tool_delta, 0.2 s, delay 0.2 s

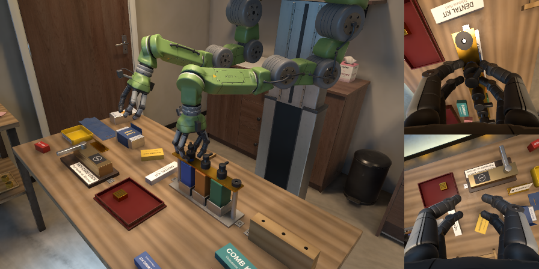R -257 436 978, -37 88 -28, -52 6 85, 37, tips 18 -26 146, 18 26 146, -18 26 146, -18 -26 146. L -24 516 838, 0 100 0, 86 0 51, 28, tips 18 22 147, 18 -22 146, -18 -22 147, -18 22 146. Base. Camera 1496, 1 47 88, 100 -3 0

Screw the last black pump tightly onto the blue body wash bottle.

R500500500500500500501t500500500i500501500m500500500r500500500 L501500500500500501489t500494500i500505500m500505500r500495500 B500500500
